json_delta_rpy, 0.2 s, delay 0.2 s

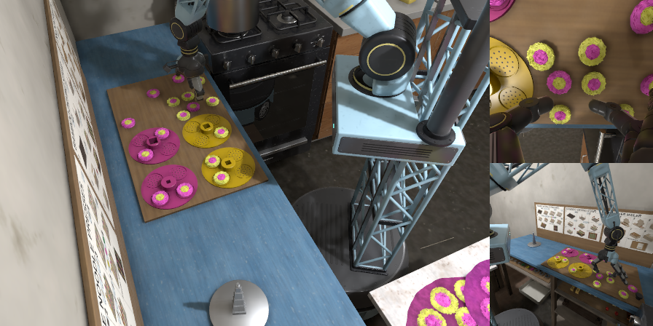R 666 -195 63, 1 -3 -100, 52 -85 3, 56, tips 0 -41 164, 30 124 157, 0 39 166, -30 124 157. Base. Camera 294 915 947, 11 -66 -75, -99 -15 -1

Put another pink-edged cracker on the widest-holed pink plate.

{"arm": {"position": {"x": 29.0, "y": -35.4, "z": -0.6}, "rotation": {"roll": 0.1, "pitch": 0.2, "yaw": 0.0}}}
